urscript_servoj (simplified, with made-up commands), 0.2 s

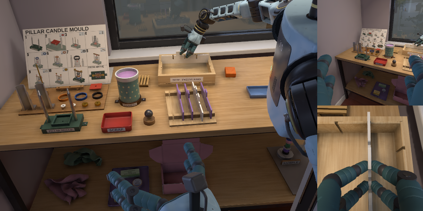R joints 60 78 -80 47 -54 52 -151, 484 -654 104, 49 11 -86, 25 -97 2, 0, tips 19 -8 130, 19 6 131, -19 6 131, -19 -8 131. L joints -28 19 67 129 124 -86 36, 315 356 349, 70 -71 -8, -72 -70 -3, 112, tips 19 66 131, 19 -66 131, -19 -66 131, -19 66 131. Torso joints 740. Base. Camera 211 628 677, 26 -78 -57, -96 -29 -5
right: servoj([1.0395, 1.3593, -1.3986, 0.8278, -0.9378, 0.9056, -2.6330])
right: rq_move(255)
right: set_thumb([0.019, -0.008, 0.130])
right: set_index([0.019, 0.006, 0.131])
right: set_middle([-0.019, 0.006, 0.131])
right: set_ring([-0.019, -0.008, 0.131])
left: servoj([-0.4842, 0.3310, 1.1707, 2.2571, 2.1586, -1.4941, 0.6232])
left: rq_move(0)
left: set_thumb([0.019, 0.066, 0.131])
left: set_index([0.019, -0.066, 0.131])
left: set_middle([-0.019, -0.066, 0.131])
left: set_ring([-0.019, 0.066, 0.131])
set_torso([0.740])
set_base([0.000, 0.000, 0.0000])

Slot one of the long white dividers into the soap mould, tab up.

right: servoj([1.0604, 1.3309, -1.4641, 0.7887, -0.8899, 0.8898, -2.6634])
right: set_thumb([0.019, 0.018, 0.113])
right: set_index([0.019, -0.032, 0.097])
right: set_middle([-0.019, -0.032, 0.097])
right: set_ring([-0.019, 0.032, 0.097])
left: servoj([-0.4839, 0.3322, 1.1721, 2.2576, 2.1597, -1.4939, 0.6248])
set_base([0.000, 0.000, -0.0001])
